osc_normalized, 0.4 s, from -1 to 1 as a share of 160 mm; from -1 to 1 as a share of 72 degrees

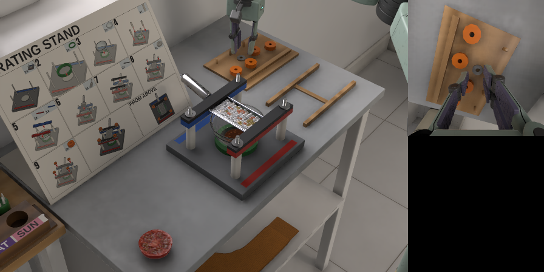R 803 46 49, -1 0 -100, 81 59 -1, 28. Base. Camera -204 772 882, 63 -38 -68, -51 -86 0

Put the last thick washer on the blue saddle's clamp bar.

[0.003, 0.000, -0.020, 0.000, 0.000, 0.000, 0.53, 0.000, 0.000, 0.000]
